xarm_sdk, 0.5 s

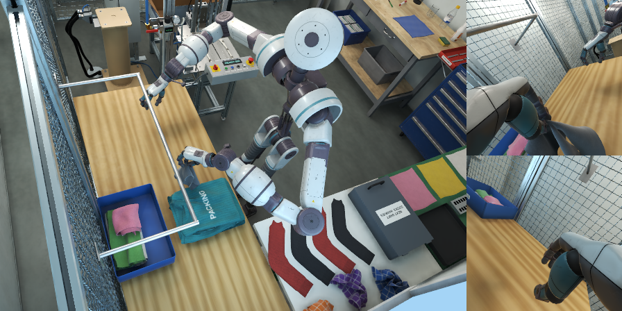R 612 -383 161, 25 9 -97, 92 31 26, 52, tips 22 22 153, 30 94 155, 6 95 154. L 583 105 277, 24 -20 -95, -73 61 -31, 0, tips 14 -41 153, 30 -56 153, 6 -63 156. Base. Camera 949 876 1669, -36 -44 -82, -90 39 19
right.set_servo_cartesian([612.1, -382.8, 161.1, 164.8, -0.4, 108.6])
right.set_gripper_position(374)
right.move_thumb(21.7, 21.9, 153.3)
right.move_index(29.8, 94.5, 154.6)
right.move_middle(5.7, 94.7, 154.4)
left.set_servo_cartesian([582.6, 105.0, 277.4, -162.0, 0.0, -129.9])
left.set_gripper_position(0)
left.move_thumb(13.9, -40.8, 153.1)
left.move_index(29.8, -55.8, 152.6)
left.move_middle(5.8, -63.4, 156.0)
base.move(0.0, 0.0, 0.0)

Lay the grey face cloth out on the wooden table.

right.set_servo_cartesian([612.2, -382.6, 161.3, 164.8, -0.4, 108.6])
right.set_gripper_position(372)
right.move_thumb(21.5, 22.0, 153.3)
right.move_index(29.9, 94.7, 154.7)
right.move_middle(5.9, 95.1, 154.8)
left.set_servo_cartesian([525.6, 32.3, 238.0, -167.6, -0.4, -138.5])
left.move_thumb(25.0, -77.1, 139.7)
left.move_index(28.5, -39.0, 144.6)
left.move_middle(6.6, -50.0, 148.0)
base.move(0.0, 0.1, 0.0)
